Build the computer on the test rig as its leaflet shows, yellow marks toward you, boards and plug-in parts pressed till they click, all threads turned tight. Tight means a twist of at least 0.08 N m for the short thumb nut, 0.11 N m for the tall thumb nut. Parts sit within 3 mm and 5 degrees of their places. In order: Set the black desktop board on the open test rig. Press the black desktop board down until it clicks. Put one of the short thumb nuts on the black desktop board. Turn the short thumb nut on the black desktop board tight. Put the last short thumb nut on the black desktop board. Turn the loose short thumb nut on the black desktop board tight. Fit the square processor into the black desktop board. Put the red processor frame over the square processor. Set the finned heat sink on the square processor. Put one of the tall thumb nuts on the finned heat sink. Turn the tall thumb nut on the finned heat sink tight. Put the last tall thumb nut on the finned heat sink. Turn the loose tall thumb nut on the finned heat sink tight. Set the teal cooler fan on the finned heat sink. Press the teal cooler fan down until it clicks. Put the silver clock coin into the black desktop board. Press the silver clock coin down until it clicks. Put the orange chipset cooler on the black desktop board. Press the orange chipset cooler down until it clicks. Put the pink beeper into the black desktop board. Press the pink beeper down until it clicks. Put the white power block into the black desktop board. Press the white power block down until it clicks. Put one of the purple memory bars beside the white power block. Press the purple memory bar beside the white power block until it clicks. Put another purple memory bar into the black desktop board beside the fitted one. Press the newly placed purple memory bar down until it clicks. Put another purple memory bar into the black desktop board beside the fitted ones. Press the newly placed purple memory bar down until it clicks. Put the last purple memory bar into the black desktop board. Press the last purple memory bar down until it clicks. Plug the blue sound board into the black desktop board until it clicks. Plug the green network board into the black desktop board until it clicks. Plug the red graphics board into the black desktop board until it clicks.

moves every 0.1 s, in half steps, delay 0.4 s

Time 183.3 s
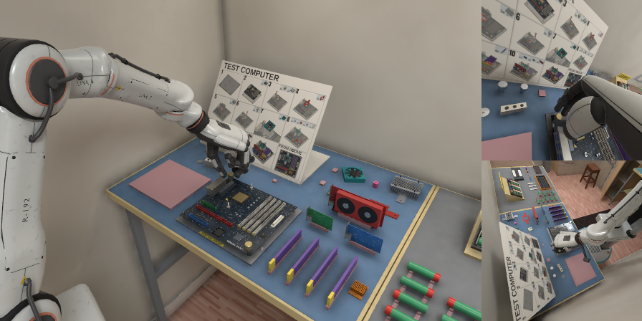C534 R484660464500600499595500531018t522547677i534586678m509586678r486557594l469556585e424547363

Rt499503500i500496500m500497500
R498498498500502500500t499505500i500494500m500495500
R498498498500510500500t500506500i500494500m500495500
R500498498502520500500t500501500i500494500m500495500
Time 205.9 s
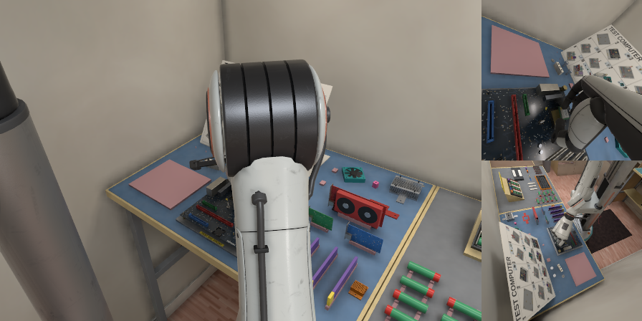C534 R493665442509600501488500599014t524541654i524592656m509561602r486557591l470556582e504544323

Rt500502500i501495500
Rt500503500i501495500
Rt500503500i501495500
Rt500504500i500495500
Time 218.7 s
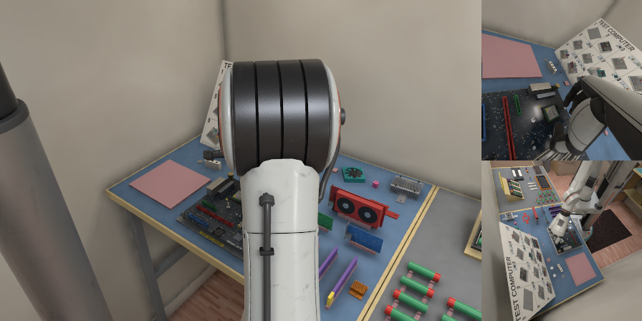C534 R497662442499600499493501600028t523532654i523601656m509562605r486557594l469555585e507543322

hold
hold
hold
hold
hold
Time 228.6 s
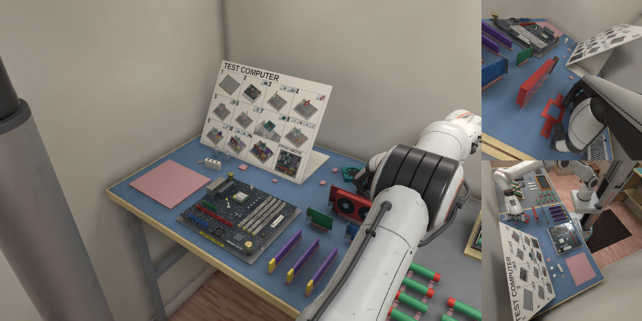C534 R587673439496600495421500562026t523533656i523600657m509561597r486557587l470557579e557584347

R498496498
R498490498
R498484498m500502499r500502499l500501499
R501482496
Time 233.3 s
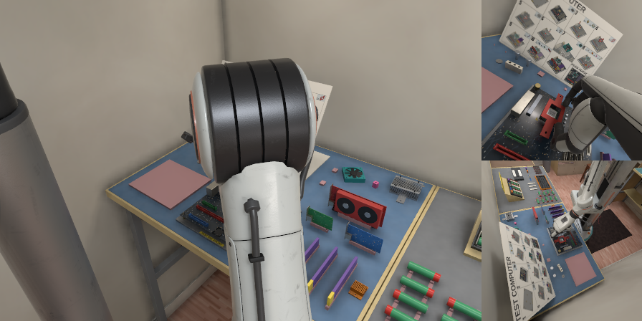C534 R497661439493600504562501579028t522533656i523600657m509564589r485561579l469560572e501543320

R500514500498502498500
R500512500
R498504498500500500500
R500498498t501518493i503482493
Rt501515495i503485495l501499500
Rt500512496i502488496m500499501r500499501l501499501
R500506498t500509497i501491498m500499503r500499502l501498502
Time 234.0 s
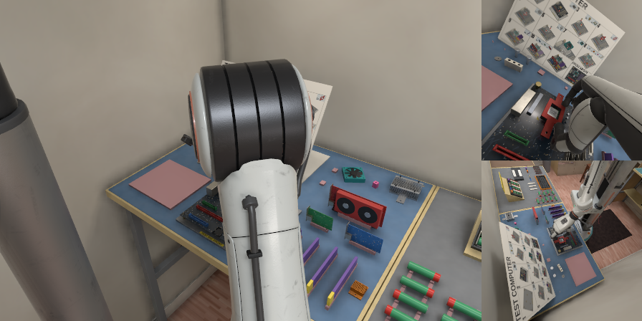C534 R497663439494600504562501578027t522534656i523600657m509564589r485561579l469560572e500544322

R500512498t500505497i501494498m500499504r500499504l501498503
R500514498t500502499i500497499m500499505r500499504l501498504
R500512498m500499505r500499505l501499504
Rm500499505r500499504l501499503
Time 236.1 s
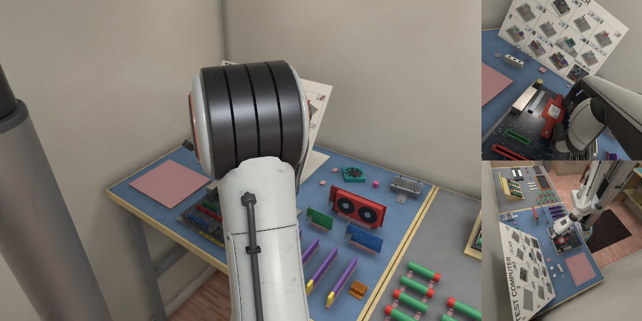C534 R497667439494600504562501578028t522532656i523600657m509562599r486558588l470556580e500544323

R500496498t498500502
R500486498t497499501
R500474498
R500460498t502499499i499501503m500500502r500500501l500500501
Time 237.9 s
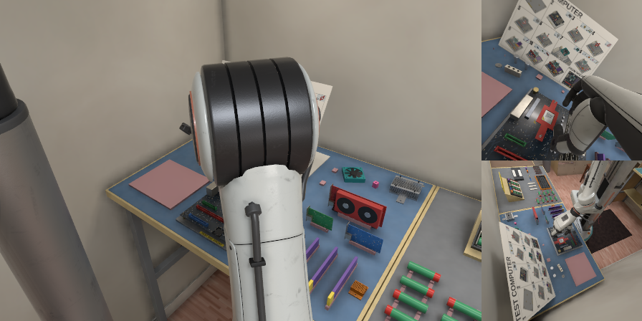C534 R497656439494600504562501578036t522527661i522608665m509561610r486557594l470555585e501542318

Rt500496499i503504499m502521500
hold
Rt500499500
Rm500501500
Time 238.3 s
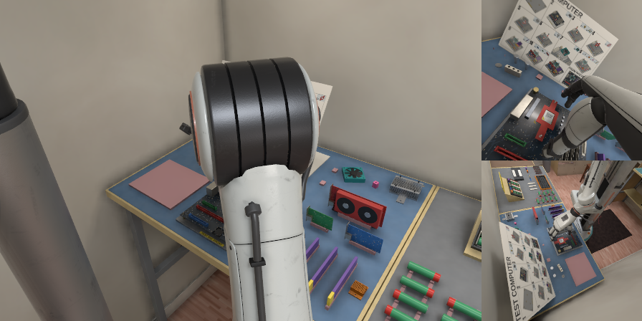C534 R497656439494600504562501578132t522487676i532645678m508635678r486557594l470555585e501542318

hold
R500496498t500502501i500493501m500498500
R500480498t500508501i500487501m500492500
R504462499t500512501i500485501m500488500
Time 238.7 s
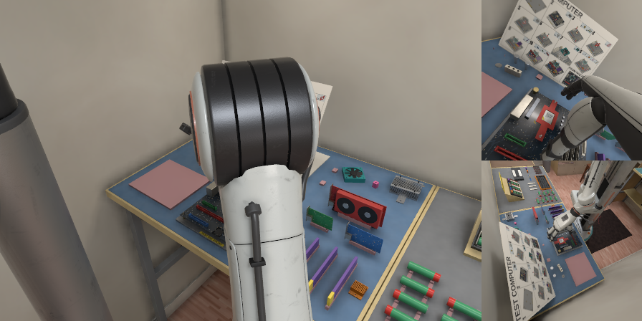C534 R497656439494600504562501578136t521484675i534649677m509649678r486557594l470555585e501542318

R525448499t500513501i500487500m500488500
R551448501i500488500m500488500
R579464505498498500500i500488500m500488500
R599480507498498498500i500488500m500488500
R605494507t500502498i500488500m500488500
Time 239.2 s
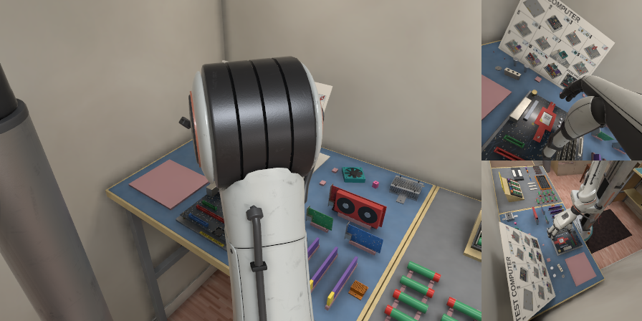C534 R499649439494600504562501578117t522495676i534631678m509637678r486557594l470555585e502541315

R609496505500498498500t500508499i500495500m500488500
R609498505t500510500i500495500m500489500
R605498505501498496500t500511500m500495500
R605498505t500512500m500497500
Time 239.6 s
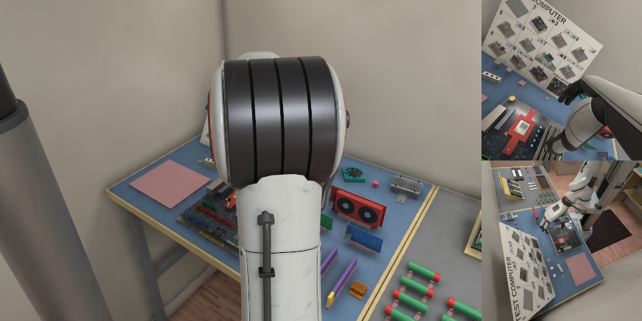C534 R518644441494600503561502579096t522501677i534615678m509621678r486557594l470555585e507540314

R607498507499498496500t500511500
R607498507t500501500i500498500m500497500
R605498505t500505500i499495500m500495499r500500497l500501498
R607496505501498496500t500503500i499500500m500500499r499500500l501500500
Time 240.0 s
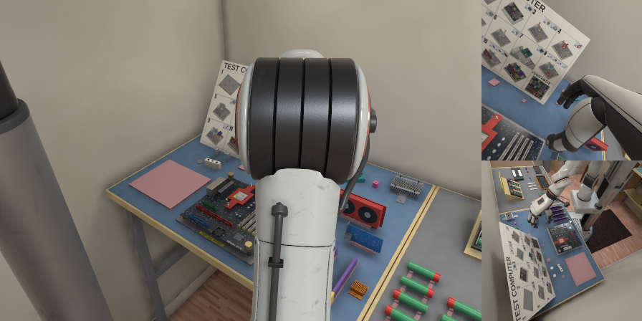C534 R542644443495600502560501580075t522515677i534611678m509612678r486557594l470555585e513542317

R605496505t500508499i500498499m500498499r500500499l500500499
R605498505501498496500t500501500i501503500m500503501r500500502l500500501
R605498505m500502501r500500501l500500501
R605498507501500496500r500500501
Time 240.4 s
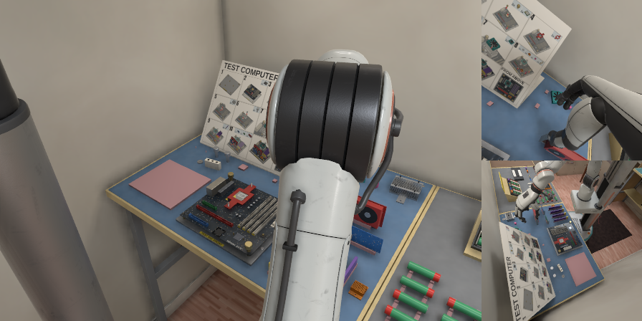C534 R562644445496600501559502581065t522520677i533607678m509608678r486557592l470556583e518544321

R605498507501500496500
R605500505501498496500
R602508504
R583524504500500498500
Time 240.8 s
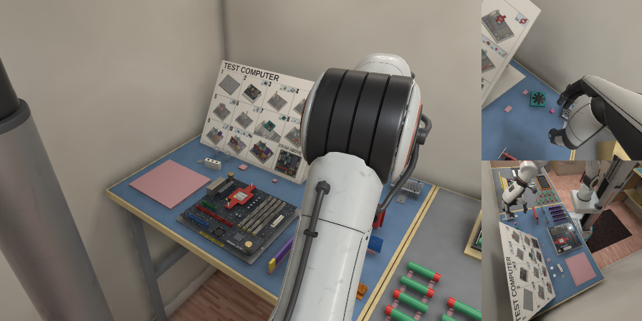C534 R588644447497600500557501582066t522523677i534610678m509610678r486557594l469556585e530550329

R563540503
R534540501
R515530499503500497500
R506518501m499507500
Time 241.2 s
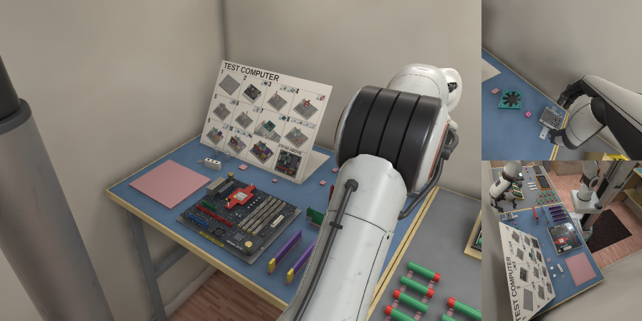C534 R610647449498600499556502583066t522523677i534610678m509610678r486557594l470556585e541559335

Rm499508500
R502504502m499509500
Rm499510500
Rm499511500
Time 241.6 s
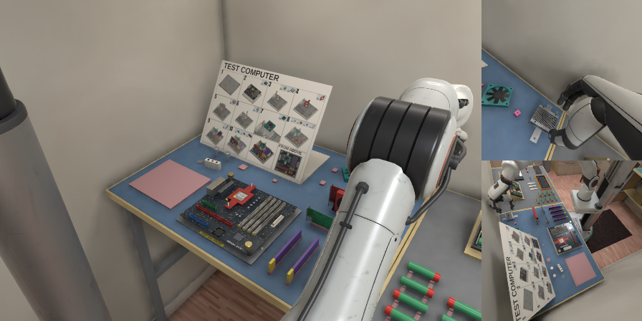C534 R614653449501600502555498583063t522523677i534610678m510604678r486557594l470556585e543561336

Rm499512500
Rm499513500
R503500503
Rm498513500
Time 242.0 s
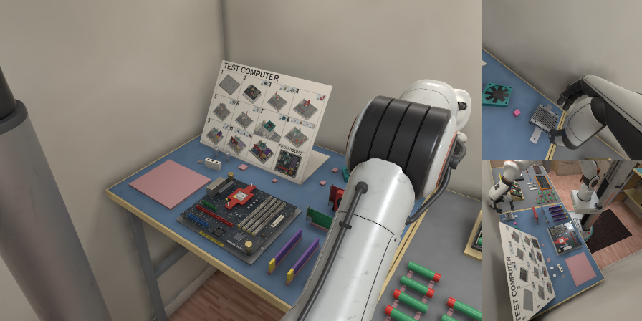C534 R614654449502600503555497583063t522523677i534610678m509605677r486557594l470556585e543561336

R503500505m498513500
R495506511492500507500
R488516518490500510500m499513500
R485530521m500513500
R486542519488500510500m501513500
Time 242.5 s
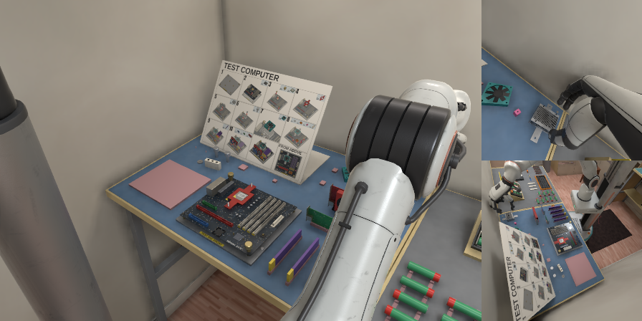C534 R614654449502600503555497583065t522523677i534610678m509608677r486557594l470556585e542560336

R491542514m501514500
R495540511488496508500m502513500
R500534508
R503530507m502512500
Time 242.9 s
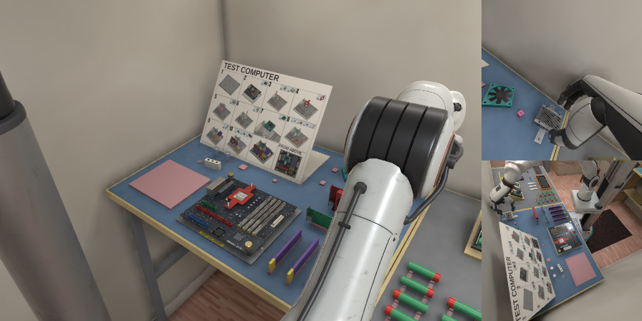C534 R612657451501600503557497582065t522523677i534610678m507609678r486557594l470556585e542562338

R503520507m502511500
R503512507
hold
hold
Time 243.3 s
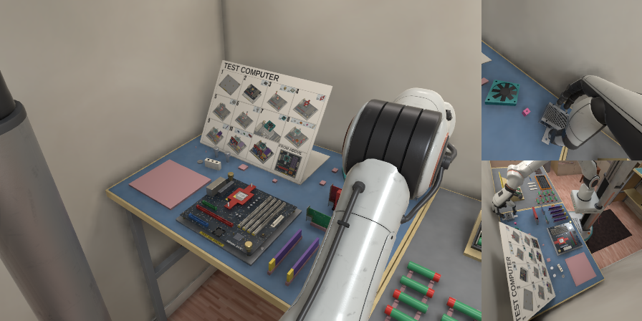C534 R610664451501600502557498582066t522523677i534610678m508611678r486557594l470556585e543563339

Rt500502500i500498500m500504500
Rt500505500i500495500m499496500
Rm499495500
Rt500505500i500495500m500494500
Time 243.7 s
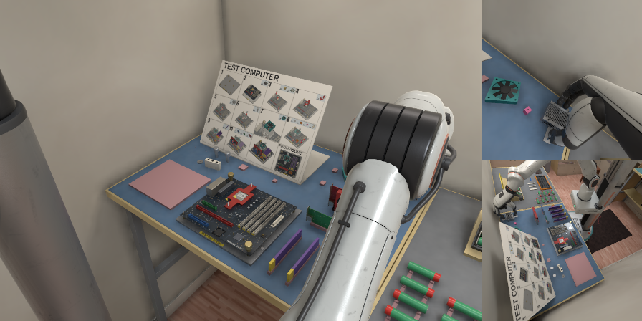C534 R610665451501600502557498582067t522523677i534610678m510611678r486557594l470556585e543564340

Rt500504500i500495500m500495500
Rt500499500i500495500m500495500
Ri500495500m500500499
Ri500495500m500501499
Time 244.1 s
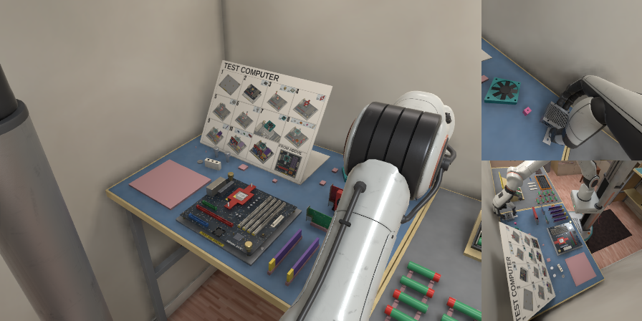C534 R611665452500600500556500583056t522527677i534605678m509603678r486557594l470556585e544565341

Ri500495500
Rt500509499i499498499m500496499r500500499l501500499
Rt500516498i499495499m500493499r500500496l501500496
Rt501523496i499492498m499490497
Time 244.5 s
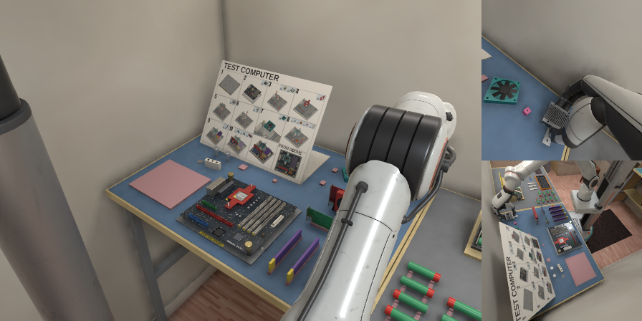C534 R611665452498600498556502583054t522524677i534600678m509599678r486557594l470556585e544566341

Rt501521496r500500496l501501496
Rt501521496i499491498m499489497r500500496l501501496
Rr500500496
Rr500501496l500501497
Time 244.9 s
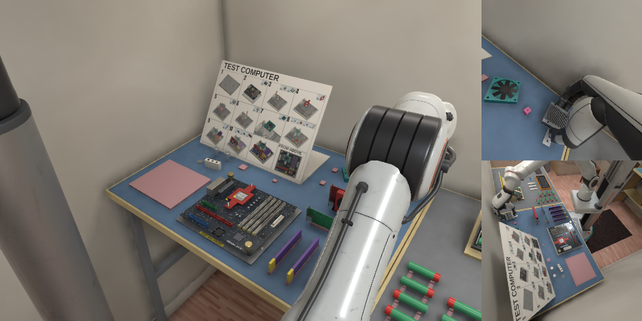C534 R611666452498600498556503583051t522526677i534599678m509599678r486557591l470556582e544566342

Rr500501496l500501497
hold
Ri499491498r500501496l500501497
hold
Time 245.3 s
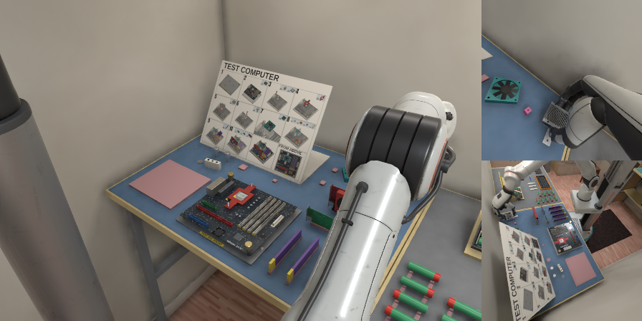C534 R610666452498600497556504583050t522526677i534598678m508598678r486557586l470557578e544566342

R498488498
R500472498r499502499l500501499
R498448500
R492428498
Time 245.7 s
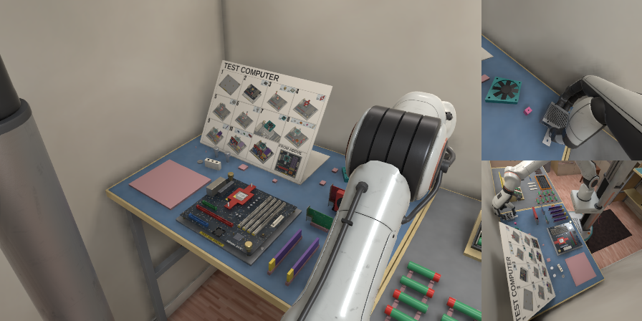C534 R610666452498600497556504583050t522526677i534598678m508598678r486558582l469558574e544566342

R474414498r500502499
R454408496500502500500
R428424494
R407448494
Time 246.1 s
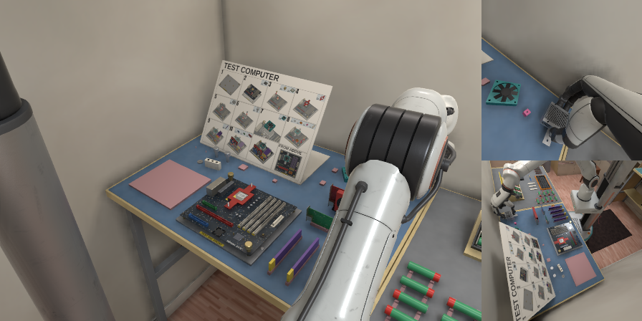C534 R610659453497600497556504583050t522527677i534598678m508598678r486560580l469559573e543564340

R397472494498502502500
R393486491
R391494491
R390494490500502502500
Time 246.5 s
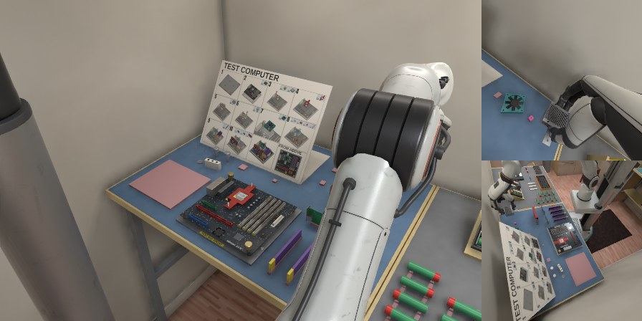C534 R598642452498600498557503582050t522527677i534598678m508598678r486561580l469559573e534555334

R391494491
R391496493
R391496493498502500500
R389494492
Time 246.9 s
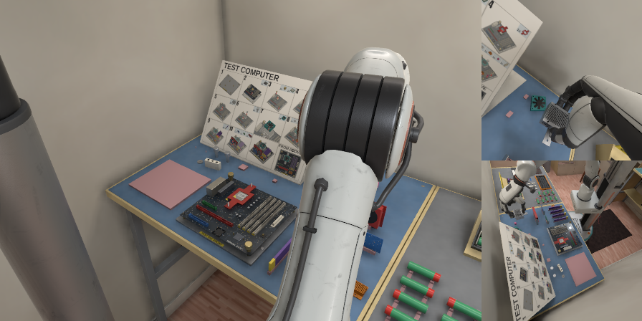C534 R575639450498600497558503582050t522527677i534598678m508598678r486561580l469559573e523548327

R390494490500502502500
R391494491
R393494491
R391494491498502502500
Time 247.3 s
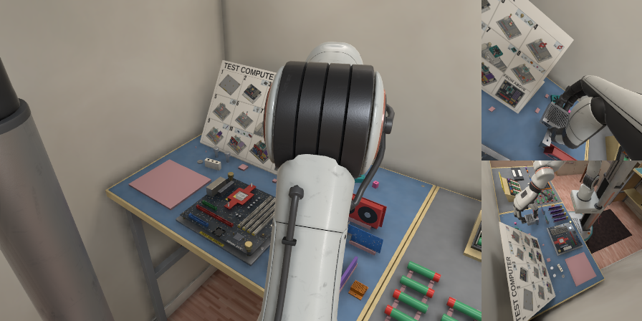C534 R551639448498600497559503580050t522527677i534598678m508598678r486561580l469559573e514544322

R393496491
R389496492
R393502491500500502500
R395512491
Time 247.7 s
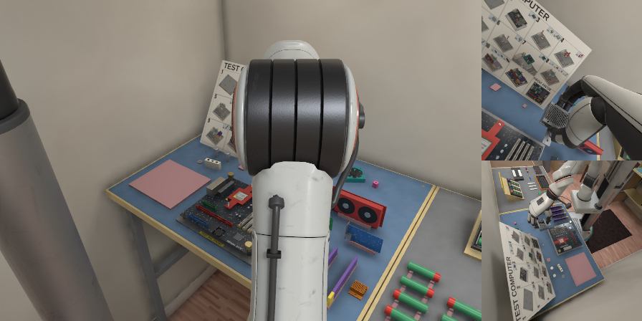C534 R527638446498600498560503580050t522527677i534598678m508598678r486561580l469559573e508542319

R416534492
R442554493498502502500
R474552496
R491538496
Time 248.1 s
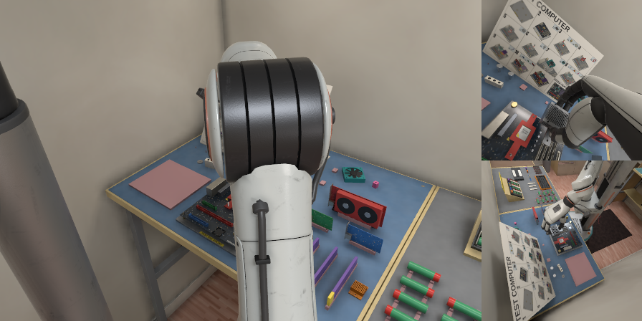C534 R504638444498600498561503579050t522527677i534598678m508598678r486561580l469559573e502542319

R500516498502498502500
hold
hold
hold
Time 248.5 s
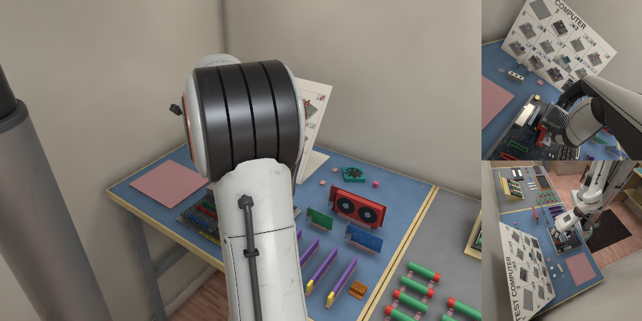C534 R493649443499600496562504578050t522527677i534598678m508598678r486561580l469559573e499544323

hold
hold
hold
hold
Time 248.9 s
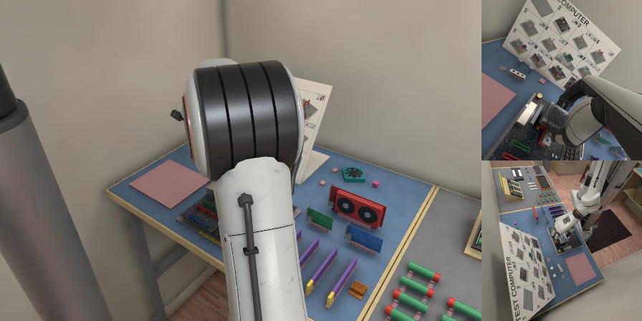C534 R493650443498600497562504579050t522527677i534598678m508598678r486561580l469559573e499544323

hold
R501504496
R501512494500500498500
R501516494
R501516496500502498500
R500514498
R498510498
R500504498
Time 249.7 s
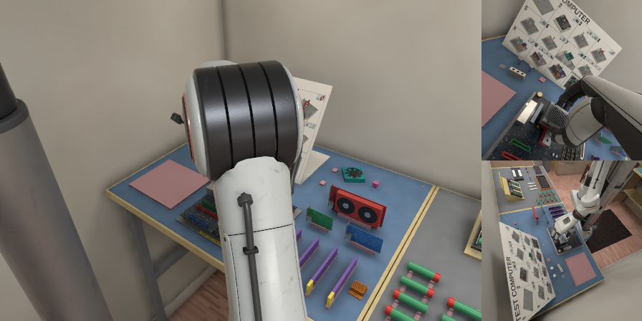C534 R493653443499600497562503579050t522527677i534598678m508598678r486561580l469559573e499545323

hold
hold
hold
R500504498
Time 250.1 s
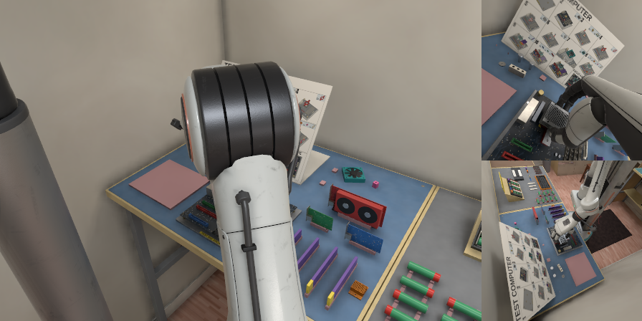C534 R493656443499600497562503578050t522527677i534598678m508598678r486561580l469559573e498545325

R500510498
R500512498
R500508498
hold
R501500496
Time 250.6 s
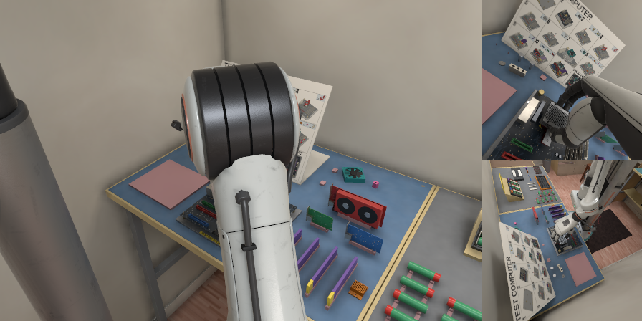C534 R493657443499600497562503578050t522527677i534598678m508598678r486561580l469559573e498545325

hold
hold
R500500498500500500500t500511499i499495499m500495499
Rt501500500i500499500m500499500
Rt500499500i500501500m500501500
